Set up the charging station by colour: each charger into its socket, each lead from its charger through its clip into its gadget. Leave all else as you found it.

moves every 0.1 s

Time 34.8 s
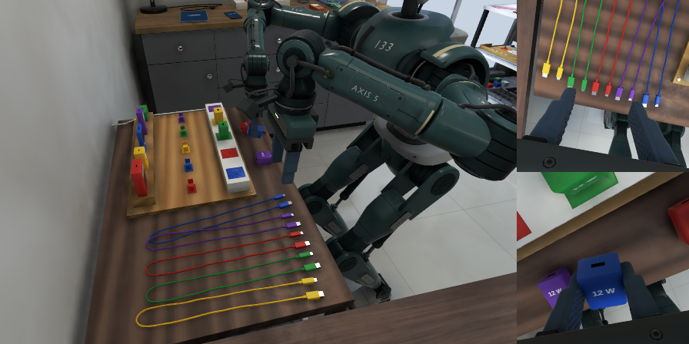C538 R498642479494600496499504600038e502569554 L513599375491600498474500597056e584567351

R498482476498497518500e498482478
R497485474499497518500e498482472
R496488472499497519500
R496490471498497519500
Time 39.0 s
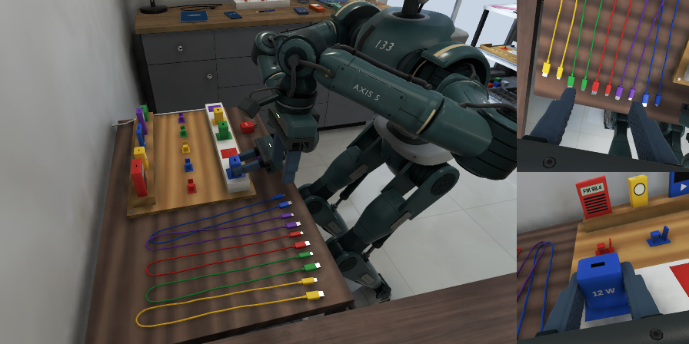C538 R484641432407527476475500597038e507584501 L513599375491600498474500597056e584567351

R501508501500499498500
R501502501500500500519
R501501501
hold
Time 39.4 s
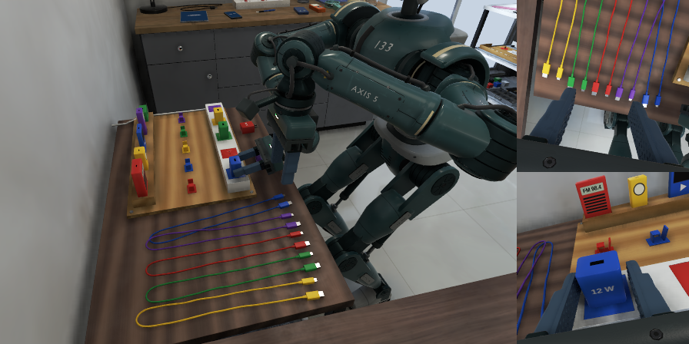C538 R484641433406526476475500597054e507584501 L513599375491600498474500597056e584567351

R500499500
R500499500499500499496
R502494500500500497500
R505488501501500493500
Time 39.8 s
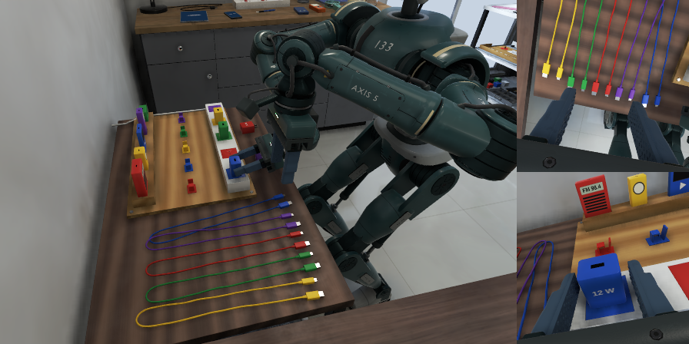C538 R485640433407529476475500597053e506583502 L513599375491600498474500597056e584567351

R507484502502500488500
R509483504503501483500
R511484506504501481500
R513486508504501480500
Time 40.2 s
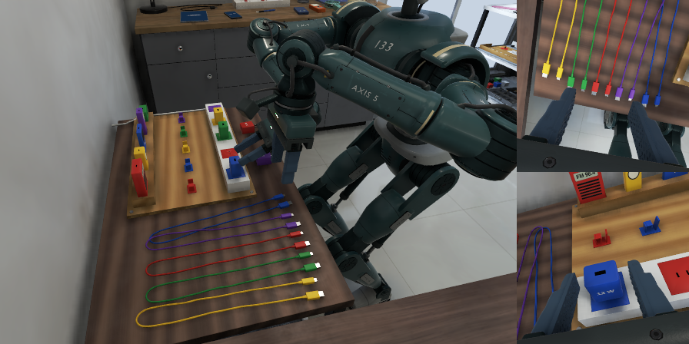C538 R489633435417552479477501597053e504576508 L513599375491600498474500597056e584567351

R514489510504501480500
R514491512504501480500
R514493513504501481500
R514496514503501481500
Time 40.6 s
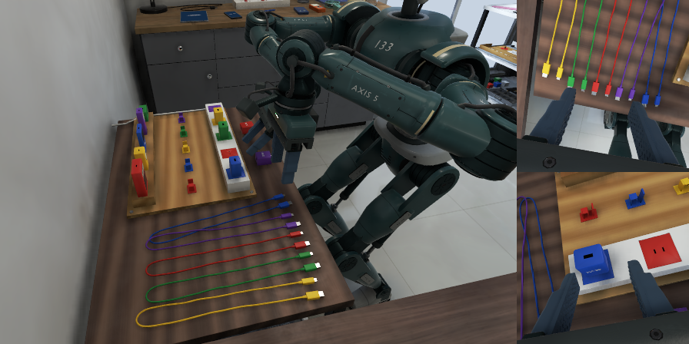C538 R495629440435574484478502598053e502573516 L513599375491600498474500597056e584567351

R514498515503501480500
R513500517504501480500
R511502518504501480500
R508505518504501481500
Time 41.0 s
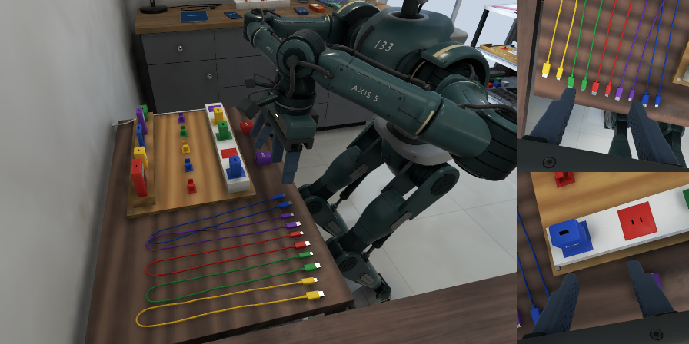C538 R499629446455589489480502598053e500573524 L513599375491600498474500597056e584567351

R506507518504501481500
R504509519504501481500e498507519
R502510518504501480500e499507516
R501512517504501480500 Le501498500
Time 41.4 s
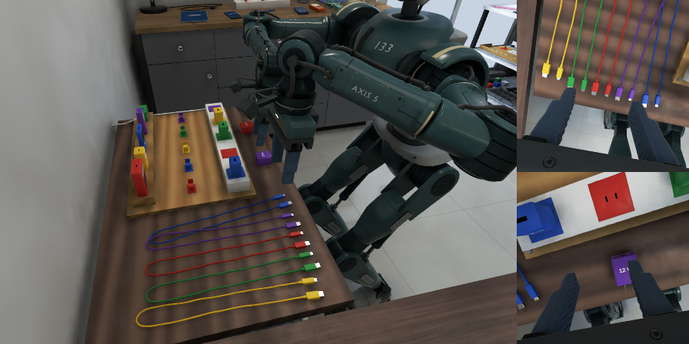C538 R501633455485599496482501598053e499576531 L513599375491600498474500597056e584568351

R501513516504501481500
R502515515503501481500
R502518512504501480500
R503518508504501481500
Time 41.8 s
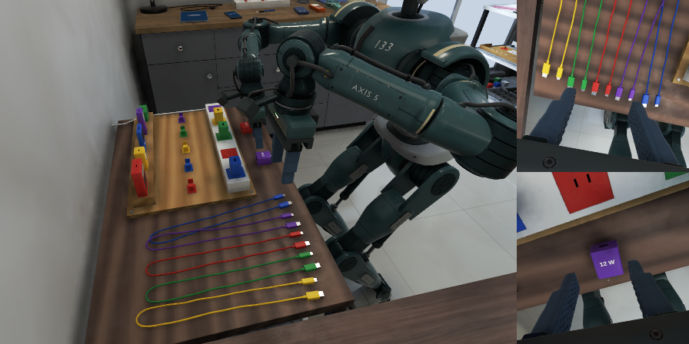C538 R502638460510599501484501599053e499582535 L513599375491600498474500597056e584567351

R504516504503501486500
R504513502502500491500
R502507501501500495500
hold
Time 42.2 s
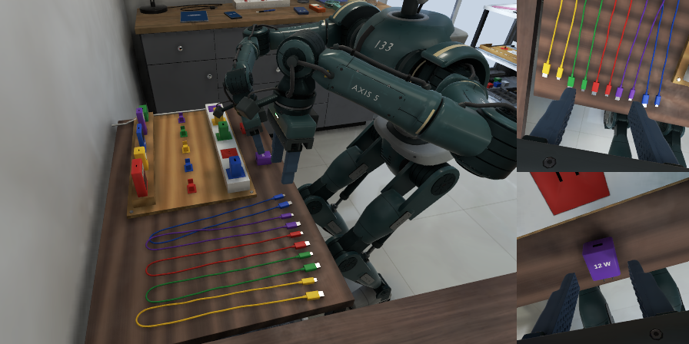C538 R503644461526596504484500599053e499587534 L513599375491600498474500597056e584567351

hold
R502510499500499501497
R504521499500498501500
R505526500
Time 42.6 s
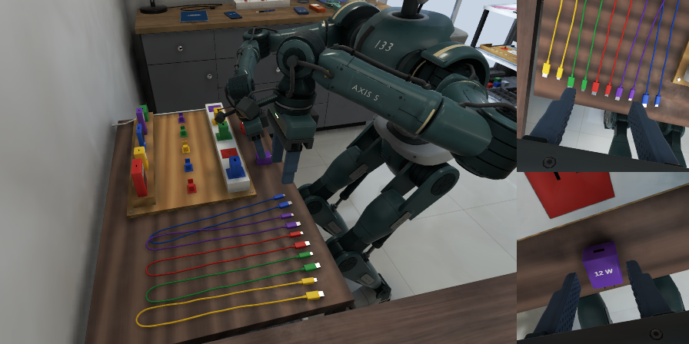C538 R504649461525597505483500599050e499590533 L513599375491600498474500597056e584567351

R505523501
R505517501
R504512501
R502507501
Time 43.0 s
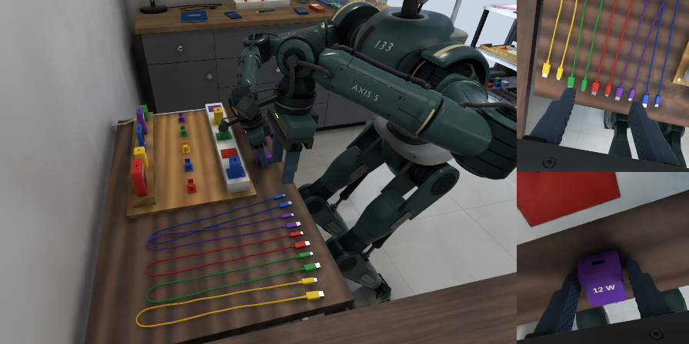C538 R506655461525597504483500599050e500594534 L513599375491600498474500597056e584567351

hold
hold
R500499500500500500460
R499499500500500500460
R499500499500500500460
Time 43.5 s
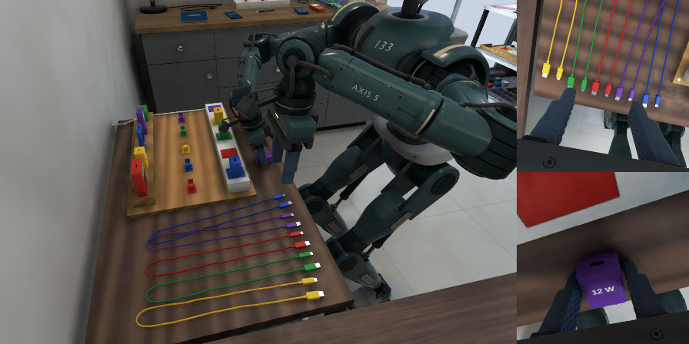C538 R506656462525597504483500599044e500594534 L513599375491600498474500597056e584567351

R500500499500500500461
hold
hold
hold
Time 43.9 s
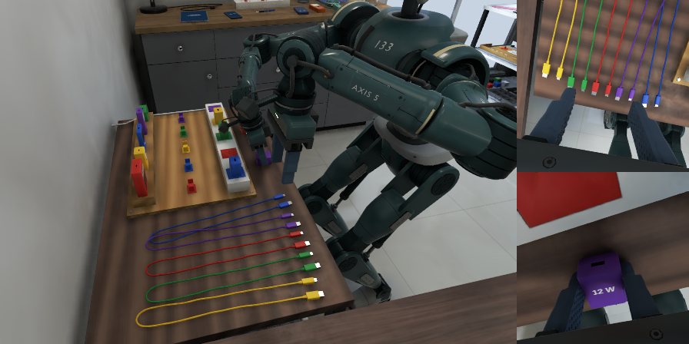C538 R506656461525597504483500599037e500594533 L513599375491600498474500597056e584567351

R499487505499500505500
R497474511498499511500
R494465517497499516500
R491466522496499518500
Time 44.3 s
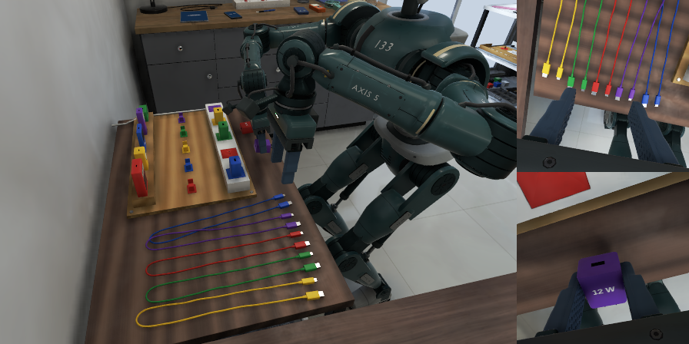C538 R504645467508600501482501598037e499588540 L513599375491600498474500597056e584567351

R487470528496499519500e503475537
R483476533496499520500e506477539
R480483536496499520500
R479488538497500519500
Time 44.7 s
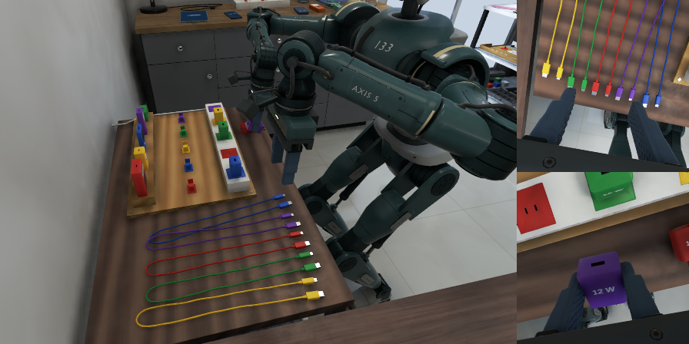C538 R497636481479598494480502598037e502579557 L513599375492600498474500597056e584567351

R478490538497500519500
R478491538496499520500
R478492538496499520500
R478492539497499520500
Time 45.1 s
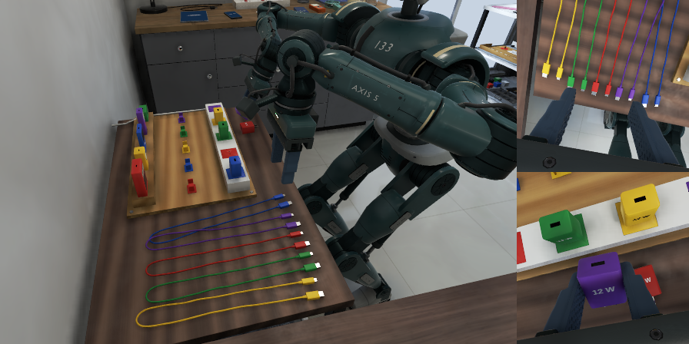C538 R487633496453587488479502598037e510579576 L513599375491600498474500597056e584567351

R478492539497499520500
R478492539496499520500
R478492539496500520500
R478492539496500520500
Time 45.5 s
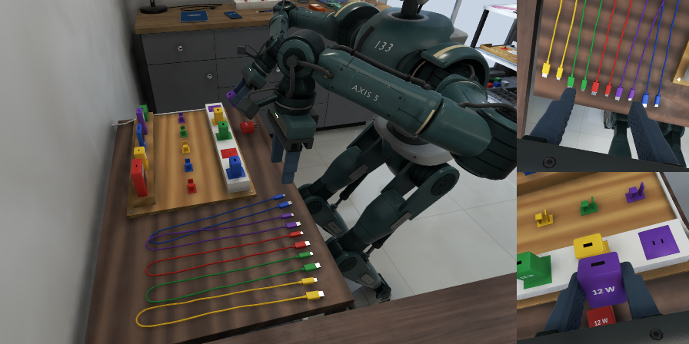C538 R479630511433572483477502597037e526581594 L513599375491600498474500597056e584567351

R476492538496499520500
R475495536496499520500
R470503531497499520500
R468510523497499520500
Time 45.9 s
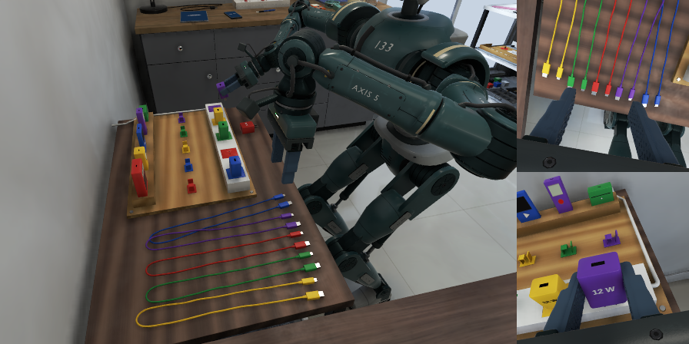C538 R466629526414546478475501597037e542583605 L513599375491600498474500597056e584567351

R473516512497499520500
R481516502496499519500
R490510497497499512500
R496502497499500505500
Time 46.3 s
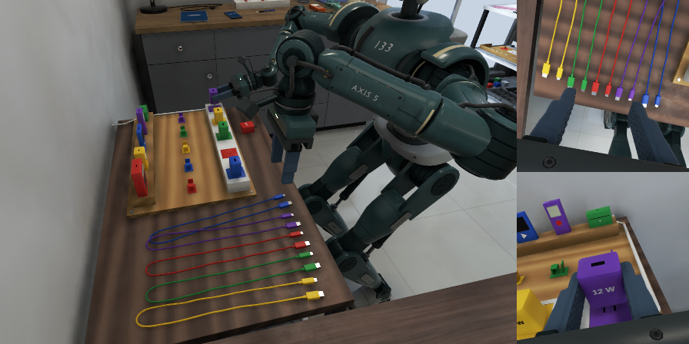C538 R459635528407526475474500597037e539588603 L513599375491600498474500597056e584567351

hold
hold
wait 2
R501504500
R502508499499500499500
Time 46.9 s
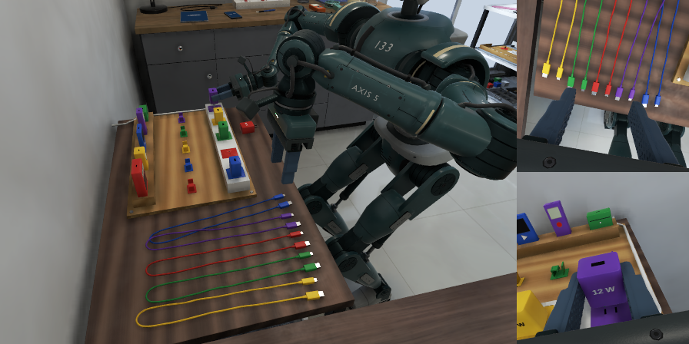C538 R459635527406525476475500597037e539588603 L513599375491600498474500597056e584567351

R502508499
R501506499e497499499
R500507500e496499498
R499508500500500499500
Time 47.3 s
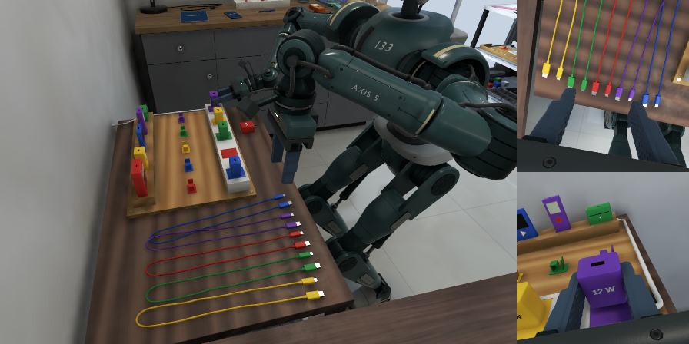C538 R460638527407526475475501597037e537588602 L513599375491600498474500597056e584567351

R500506500
hold
hold
R500508500
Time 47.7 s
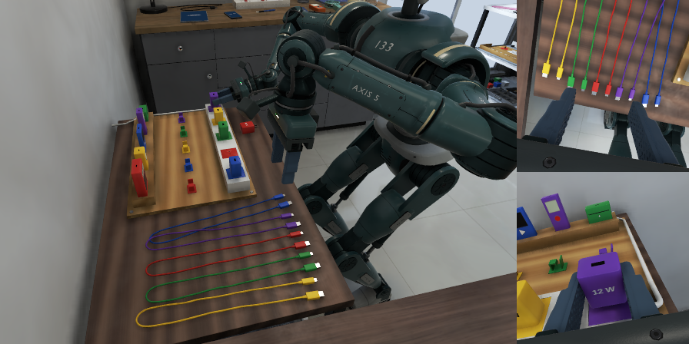C538 R459638527406526475475501597037e537588602 L513599375491600498474500597056e584567351

R500511500500499498500
R500513500
R500513500500500497500
R500516500501500496500
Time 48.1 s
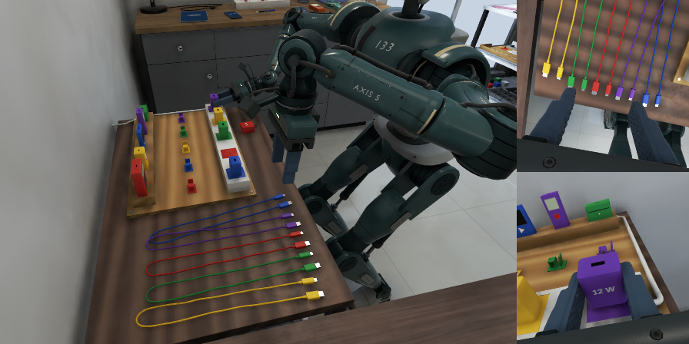C538 R459639527407525475474501597037e537589601 L513599375491600498474500597056e584567351

R500518500501500495500
R500518500
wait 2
R500520500501500494500
R500522500501500493500
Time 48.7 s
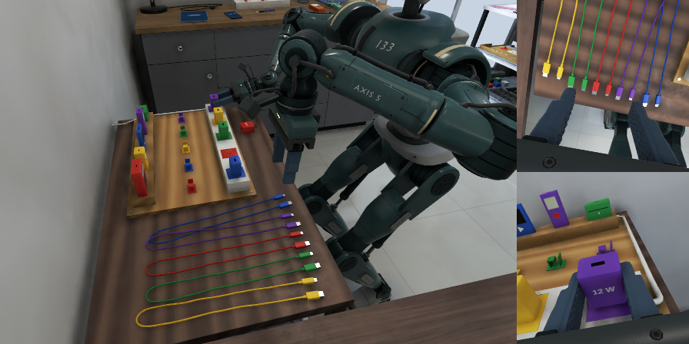C538 R459640527406526475475500597037e536589601 L513599375491600498474500597056e584567351

hold
hold
R500509500500499497500
R500502500499499500519
